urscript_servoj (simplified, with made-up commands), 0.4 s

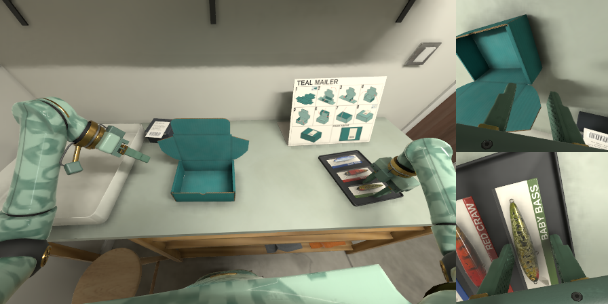R joints 8 46 21 84 89 -129 -66, 355 -586 22, 0 0 -100, -100 -5 0, 46. L joints 36 33 -8 111 124 -139 57, 460 232 180, 14 -50 -85, 57 75 -34, 40. Torso joints 375. Base. Head -6 49. Camera 131 -8 549, 66 -7 -75, -10 -99 0
right: servoj([0.1437, 0.8034, 0.3605, 1.4580, 1.5466, -2.2492, -1.1466])
right: rq_move(149)
left: servoj([0.6219, 0.5801, -0.1374, 1.9293, 2.1622, -2.4212, 0.9864])
left: rq_move(162)
set_torso([0.375])
set_base([0.000, 0.000, 0.0000])
set_head([-0.1014, 0.8487])

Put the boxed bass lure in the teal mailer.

right: servoj([0.1244, 0.9303, 0.3109, 1.6271, 1.8319, -2.4084, -0.8351])
right: rq_move(156)
left: servoj([0.6234, 0.5822, -0.1380, 1.9307, 2.1646, -2.4207, 0.9882])
set_base([0.000, 0.000, 0.0004])
